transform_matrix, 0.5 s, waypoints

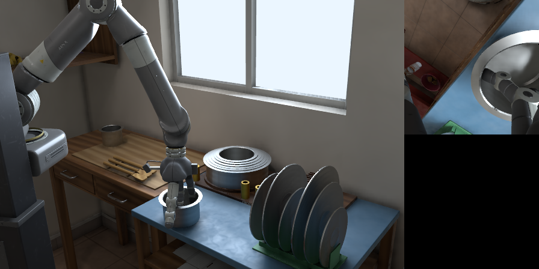R 108 -464 73, -17 -2 -98, 98 10 -18, 115, tips 0 -114 163, 30 110 167, 0 24 175, -30 107 168. Base. Camera -953 -818 721, 91 23 -34, 23 -97 -4
matrix: -0.097 0.980 -0.175 0.108 0.995 0.096 -0.017 -0.464 0.000 -0.175 -0.984 0.073; gripper: 0.115; thumb: 0.000 -0.114 0.163; index: 0.030 0.110 0.167; middle: 0.000 0.024 0.175; ring: -0.030 0.107 0.168
base: 0.000 0.000 0.000

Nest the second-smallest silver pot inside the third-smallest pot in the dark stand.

matrix: -0.097 0.980 -0.171 0.114 0.995 0.096 -0.017 -0.467 -0.001 -0.172 -0.985 0.163; gripper: 0.100; index: 0.030 0.122 0.158; middle: 0.000 0.006 0.169; ring: -0.030 0.120 0.159
